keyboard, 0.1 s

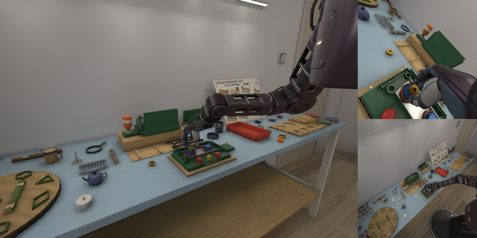R 45 298 605, 0 100 0, -71 0 71, 24, tips 11 22 104, 20 59 105, 5 58 105, -8 34 48, -18 34 43. Base. Camera 355, 0 29 96, 100 1 0

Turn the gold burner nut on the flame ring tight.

> q11 z2 thumb 0 -1 0 middle 0 1 0 ring 0 0 1 little 0 1 2
